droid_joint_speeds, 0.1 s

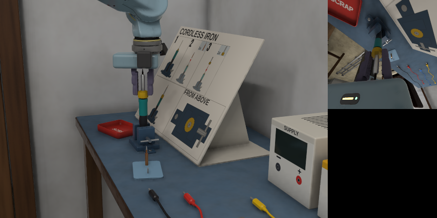R joints -62 59 -38 65 12 79 119, 521 463 139, 1 0 -100, 90 -43 1, 23. Torso joints 513. Camera 258 -509 359, 29 92 -26, 95 -30 0

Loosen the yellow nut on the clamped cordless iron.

[0.15, -0.03, 0.35, -0.12, -0.30, -0.03, -1.95, 1.00, -0.005]
